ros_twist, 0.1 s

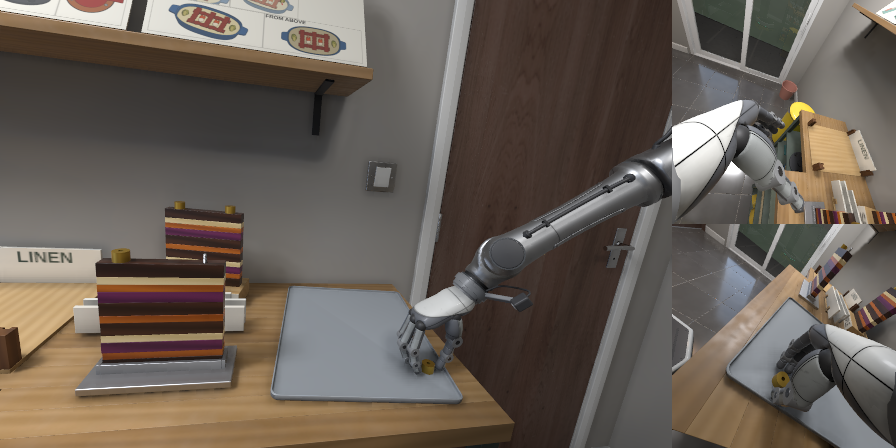R 412 -433 21, -1 0 -100, 64 77 0, 31, tips 15 27 134, 24 74 136, 7 74 136, -11 75 131. L 575 227 370, 64 -49 -59, -36 -87 33, 104, tips 9 10 133, 25 -112 135, 7 -113 135, -11 -113 131. Base. Camera 195 89 386, 66 -72 -21, -72 -69 9

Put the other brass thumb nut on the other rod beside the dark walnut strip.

right_twist: {linear: {x: 0.000, y: 0.000, z: 0.000}, angular: {x: 0.00, y: 0.00, z: 0.00}}
right_gripper: {position: 0.031}
right_thumb: {thumb_x: 0.000, thumb_y: 0.000, thumb_z: 0.000}
right_index: {index_x: 0.000, index_y: 0.000, index_z: 0.000}
right_middle: {middle_x: 0.000, middle_y: 0.000, middle_z: 0.000}
right_ring: {ring_x: 0.000, ring_y: 0.000, ring_z: 0.000}
left_twist: {linear: {x: -0.003, y: 0.000, z: 0.001}, angular: {x: 0.00, y: 0.00, z: 0.00}}
left_gripper: {position: 0.104}
left_thumb: {thumb_x: 0.000, thumb_y: 0.000, thumb_z: 0.000}
left_index: {index_x: 0.000, index_y: 0.000, index_z: 0.000}
left_middle: {middle_x: 0.000, middle_y: 0.000, middle_z: 0.000}
left_ring: {ring_x: 0.000, ring_y: 0.000, ring_z: 0.000}
cmd_vel: {linear: {x: 0.000, y: 0.000}, angular: {z: 0.00}}
